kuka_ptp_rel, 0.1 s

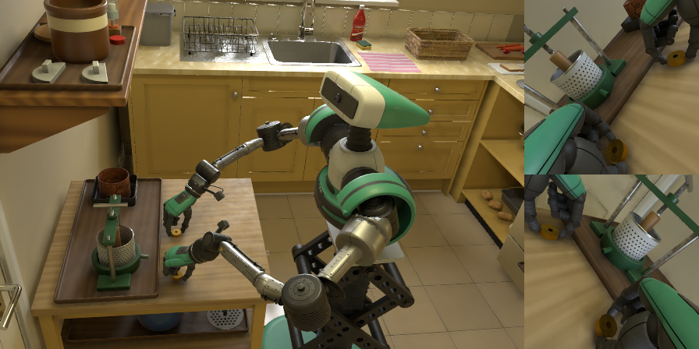R joints 52 48 -59 105 46 -51 23, 543 -116 18, 11 6 -99, 85 51 12, 16, tips 15 24 125, 15 68 125, 6 43 75, -10 40 66, -21 39 59. L joints 75 47 -89 107 39 -48 52, 535 77 19, 11 -5 -99, -90 42 -12, 18, tips 15 -24 124, 15 -70 125, 6 -43 74, -10 -40 66, -21 -39 59. Torso joints 262. Base. Camera 491 1120 1078, -14 -82 -56, -99 12 8

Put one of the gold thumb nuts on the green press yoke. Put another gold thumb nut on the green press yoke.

R: GRIP(0.6)
R: SET_thumb({thumb_x 0.0, thumb_y 2.8, thumb_z 0.1})
R: SET_index({index_x 0.0, index_y -1.4, index_z 0.1})
L: PTP_REL {A1 -0.08, A2 0.01, A3 -0.01, A4 0.01, A5 -0.10, A6 0.04, A7 0.05}
L: GRIP(12.4)
L: SET_thumb({thumb_x 0.1, thumb_y -2.2, thumb_z 0.0})
